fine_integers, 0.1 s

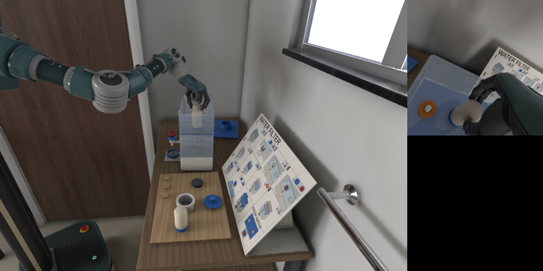R 669 -296 264, 0 1 -100, 64 -77 0, 34, tips 14 22 124, 24 70 125, 7 71 125, -10 40 59, -21 40 54. Base. Camera 138 -1043 628, 53 70 -49, 80 -60 0
66916,-29593,26394,-29498,-10666,-91,3355,1425,2184,12439,2364,7006,12538,660,7073,12495,-994,4018,5942,-2132,3956,5377,0,0,0

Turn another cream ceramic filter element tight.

66990,-29631,26487,-31160,-4175,5,1909,1702,3423,12197,2267,6555,12438,641,6501,12308,-1000,4125,5739,-2128,4062,5243,5,-1,-2
